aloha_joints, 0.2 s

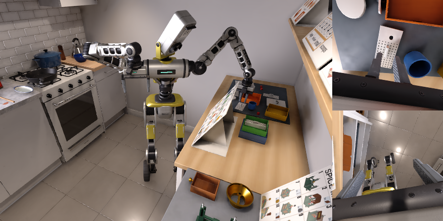R joints 137 44 -106 107 -54 97 -119, 364 -173 1185, 0 0 -100, 0 -100 0, 110. L joints 24 139 -85 116 -49 36 101, 91 563 945, 0 0 -100, 60 80 0, 26. Torso joints 429. Base. Camera 1286 -83 1632, -84 6 -53, 7 100 0
[0.413, 2.433, -1.482, 2.022, -0.864, 0.633, 1.755, 0.23, 2.386, 0.761, -1.854, 1.864, -0.936, 1.695, -2.083, 1.00, 0.429, 0.000, 0.000, 0.000]

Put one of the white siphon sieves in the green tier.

[0.399, 2.400, -1.501, 2.021, -0.878, 0.591, 1.765, 0.23, 2.386, 0.760, -1.854, 1.863, -0.936, 1.695, -2.083, 1.00, 0.429, 0.000, 0.000, 0.000]
